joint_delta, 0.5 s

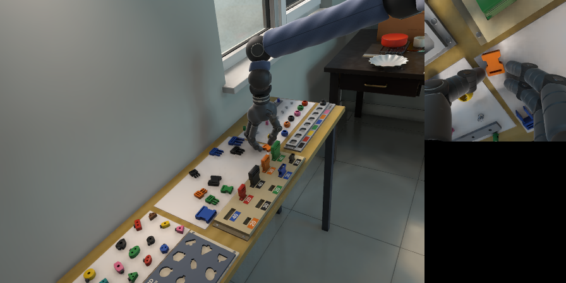R joints 58 53 -74 76 -74 -17 55, 780 -515 22, 2 0 -100, 60 80 1, 29, tips 0 -27 177, 15 25 178, -15 25 178. Torso joints 867. Base. Camera 304 387 691, 53 -66 -53, -83 -54 -16

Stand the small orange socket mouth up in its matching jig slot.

R499500500501502499500478t500506500i500495500m500493500 B500500500
